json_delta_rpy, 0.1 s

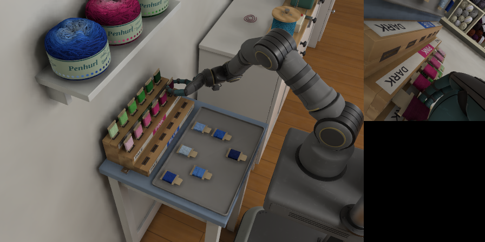R 598 -92 107, 98 1 -18, -1 100 0, 30, tips 13 18 104, 18 60 105, 4 61 105. Base. Camera 184 726 922, 28 -61 -74, -91 -42 0

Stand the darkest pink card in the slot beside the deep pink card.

{"arm": {"position": {"x": -0.1, "y": 0.0, "z": -0.6}, "grip": 0.18}}
